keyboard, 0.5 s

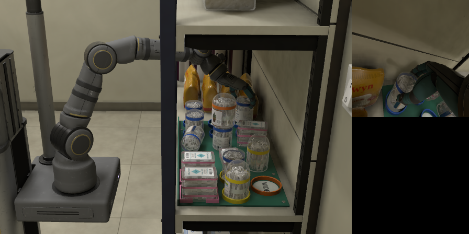R 222 550 1373, 35 93 14, 69 -15 -70, 50, tips 14 8 105, 17 72 105, 3 71 105. Base. Camera 631, 0 40 92, 100 0 0

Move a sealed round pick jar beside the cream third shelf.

> f14 x15
